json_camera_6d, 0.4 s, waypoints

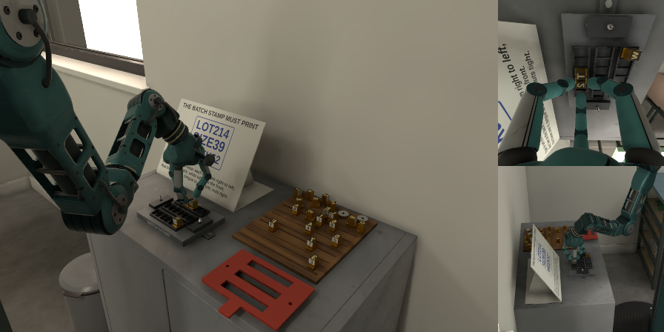R -154 69 943, 1 90 44, -95 15 -28, 23, tips 0 -21 153, 18 10 153, -15 9 152. Base. Camera 1426, 0 -90 -43
{"arm": {"position": [-0.154, 0.069, 0.943], "rotation": [0.317, 0.412, -0.854, -0.948, 0.149, -0.280], "gripper": 0.023, "thumb": [0.000, -0.021, 0.153], "index": [0.018, 0.010, 0.153], "middle": [-0.015, 0.009, 0.152]}, "base": [0.000, 0.000, 0.000]}

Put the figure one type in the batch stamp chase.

{"arm": {"position": [-0.091, 0.060, 0.919], "rotation": [0.391, 0.385, -0.836, -0.920, 0.178, -0.348], "gripper": 0.023, "thumb": [0.000, -0.020, 0.152], "index": [0.017, 0.010, 0.152], "middle": [-0.017, 0.009, 0.152]}, "base": [0.000, 0.000, 0.000]}
